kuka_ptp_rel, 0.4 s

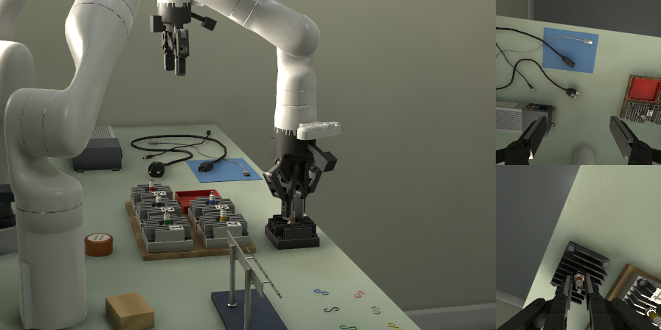R joints 55 53 57 96 -50 60 -53, 518 -136 69, 0 0 -100, -95 -32 0, 19. L joints -32 15 -35 101 9 66 174, 432 357 260, 0 0 -100, 0 -100 0, 85. Camera -68 -1459 511, 34 91 -25, 94 -35 1

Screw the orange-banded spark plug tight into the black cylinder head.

R: PTP_REL {A1 -9.54, A2 -7.12, A3 -19.24, A4 -0.25, A5 15.99, A6 -9.61, A7 15.62}
R: GRIP(18.2)
